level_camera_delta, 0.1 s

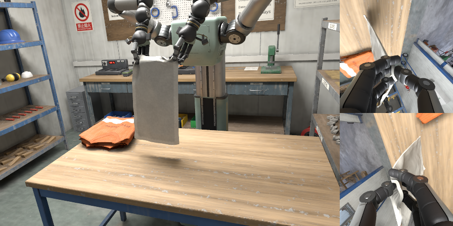R -163 170 1252, -15 88 -46, 48 47 74, 0, tips 0 -5 145, 23 -5 143, 0 12 149, -23 -4 144. L 13 155 1150, -53 82 -24, -28 -43 -86, 0, tips 0 4 142, 23 -1 143, 0 -13 147, -23 -1 144. Base. Camera 1449, -3 33 94, 100 8 0

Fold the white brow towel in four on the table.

R500500500t500515492i500500500m500484493r500497499 L500500500t500491495i500499501m500513495r500500500 B500500500
